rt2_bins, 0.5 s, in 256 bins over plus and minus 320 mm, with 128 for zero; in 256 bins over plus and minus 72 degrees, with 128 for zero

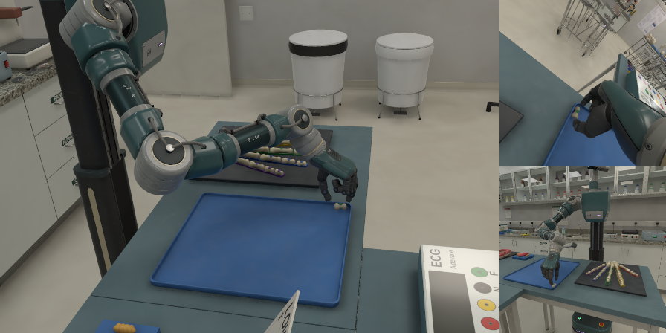R 566 -72 38, -1 1 -100, 100 7 -1, 19, tips 15 23 124, 15 71 126, 6 43 74, -10 40 66, -21 39 59. Base. Camera 651 -1130 687, -24 85 -47, 97 24 -6

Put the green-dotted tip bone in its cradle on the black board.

0 129 128 124 128 128 128 205 128 128 128 128 128 128 128 128 128 128 128 128 128 128 128 128 128 128
